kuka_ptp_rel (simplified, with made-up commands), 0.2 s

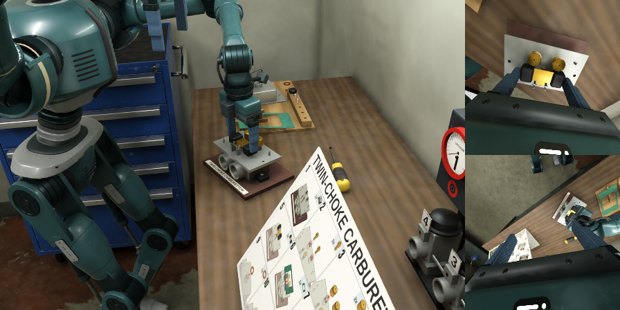R joints 148 31 -116 92 -42 98 -127, 390 -147 411, 0 0 -100, 0 100 0, 110. L joints 98 10 -105 82 -82 79 119, 478 2 102, 2 3 -100, 76 -66 -1, 84. Torso joints 418. Base. Camera 738 -925 674, -25 80 -54, 96 26 -5

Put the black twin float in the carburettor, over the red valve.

L: PTP_REL {A1 -0.08, A2 -0.03, A3 -0.04, A4 -0.04, A5 -0.05, A6 -0.06, A7 -0.01}
L: GRIP(79.8)
